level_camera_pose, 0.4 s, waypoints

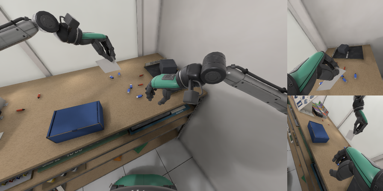R 48 317 271, -12 99 6, -86 -13 50, 26, tips 15 26 125, 21 67 125, 4 67 125, -12 68 122, -28 70 109. L -145 229 442, 38 92 3, -49 23 -84, 0, tips 16 -41 124, 21 -53 125, 4 -52 126, -12 -48 121, -27 -50 109. Base. Head 0 42. Camera 1334, 0 73 68, 100 0 0
R512579318488599506414487550026t500500500i500500500m500500500r500500500l500500500 L464557361538592503451523416000t500500500i500500500m500500500r500500500l500500500 B500500500 E500500

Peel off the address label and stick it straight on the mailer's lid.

R513579318488599506414486550025m500501500 L465557361538593503451522416000t500490496i499506497m500501499r500502499 B491515538
